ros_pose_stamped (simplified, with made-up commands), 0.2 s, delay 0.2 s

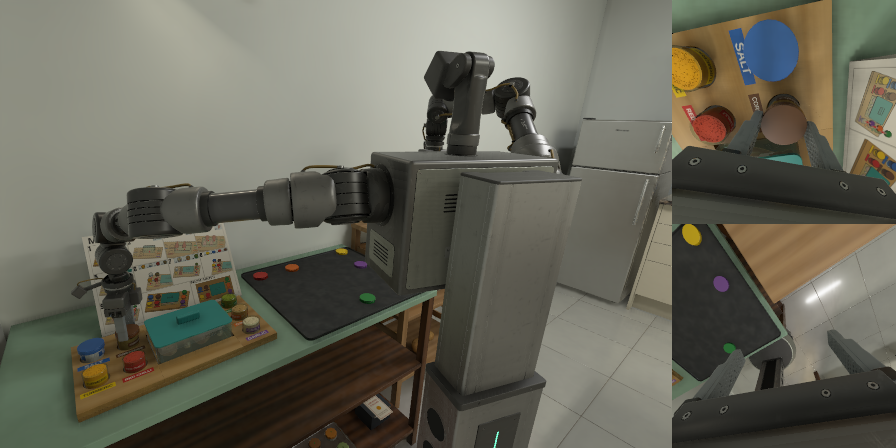R 560 -279 1179, 0 0 -100, 0 -100 0, 110. L 343 766 848, 0 0 -100, 100 -4 0, 55. Base. Camera -564 490 1402, 90 -31 -30, -31 -95 3
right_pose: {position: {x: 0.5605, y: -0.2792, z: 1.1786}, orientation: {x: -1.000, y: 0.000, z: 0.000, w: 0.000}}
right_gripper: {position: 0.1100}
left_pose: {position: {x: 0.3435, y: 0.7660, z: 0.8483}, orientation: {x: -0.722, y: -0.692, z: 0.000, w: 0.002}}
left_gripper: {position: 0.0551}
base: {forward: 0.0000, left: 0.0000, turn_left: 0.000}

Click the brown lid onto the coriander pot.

right_pose: {position: {x: 0.5605, y: -0.2794, z: 1.1785}, orientation: {x: -1.000, y: 0.000, z: 0.000, w: 0.000}}
left_pose: {position: {x: 0.3436, y: 0.7663, z: 0.8391}, orientation: {x: -0.661, y: -0.751, z: -0.003, w: 0.001}}
left_gripper: {position: 0.0439}
